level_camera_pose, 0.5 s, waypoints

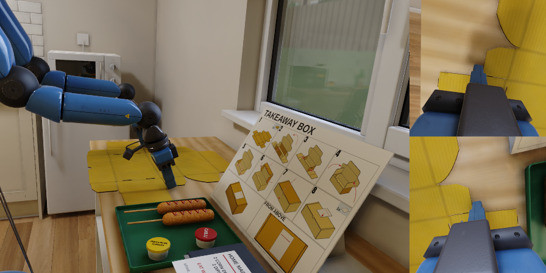R -74 400 917, 32 94 12, 36 0 -93, 0. L -223 399 1307, 32 94 12, 36 0 -93, 0. Base. Camera 417, 2 26 97, 100 -7 0
R482600479532594512536500407000 L444600577532594512536500407000 B500500500

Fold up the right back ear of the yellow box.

R484597479536592513536499407000 L450595568536592514536500407000
